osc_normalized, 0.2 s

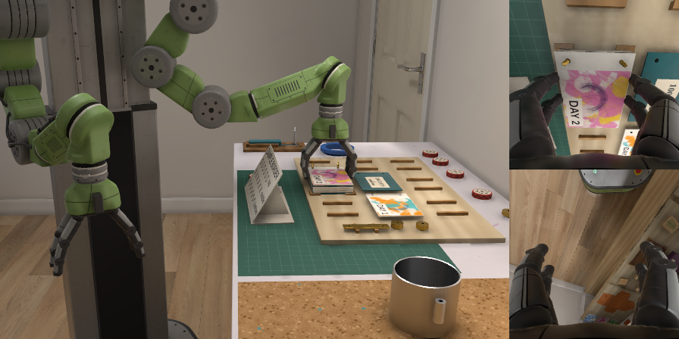R 404 -140 30, 0 0 -100, 0 100 0, 126, tips 18 -74 147, 18 74 147, -18 74 147, -18 -74 147. L 228 496 42, 0 0 -100, 45 90 0, 96, tips 18 56 147, 18 -56 147, -18 -56 147, -18 55 147. Base. Camera 1339 -315 490, -84 45 -31, 47 88 0

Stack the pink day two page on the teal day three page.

[0.000, 0.000, 0.000, 0.000, 0.000, 0.000, -1.00, 0.000, 0.000, 0.000, 0.000, 0.000, 0.000, 0.000, 0.000, 0.000, 0.000, 0.000, 0.000, 0.000, -0.001, -0.018, 0.000, 0.000, 0.000, -0.28, 0.000, 0.000, 0.000, 0.000, 0.000, 0.000, 0.000, 0.000, 0.000, 0.000, 0.000, 0.000, 0.000, 0.000, 0.000]
